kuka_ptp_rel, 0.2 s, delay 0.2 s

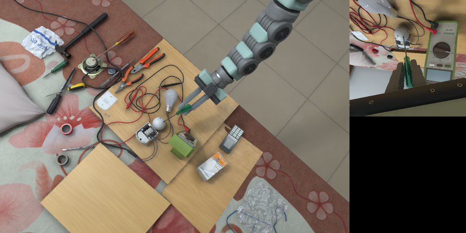R joints 4 -11 -11 14 2 10 -47, 297 120 167, 80 -6 -59, -18 93 -33, 17. Torso joints 454. Base. Camera 601 297 1013, -29 -19 -94, -77 62 11

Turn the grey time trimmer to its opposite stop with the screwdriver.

PTP_REL {A1 0.73, A2 0.38, A3 -0.67, A4 -0.85, A5 3.81, A6 1.41, A7 6.81}
GRIP(1.5)
